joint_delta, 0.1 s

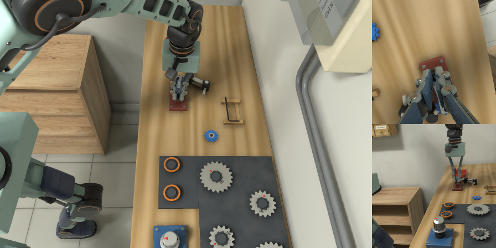R joints -14 42 30 94 -25 51 -35, 469 303 68, 0 0 -100, -100 4 0, 7. Torso joints 345. Base. Camera 440 -264 769, 6 55 -84, 100 -2 6

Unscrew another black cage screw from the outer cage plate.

R541521561496441516255493 B500500500
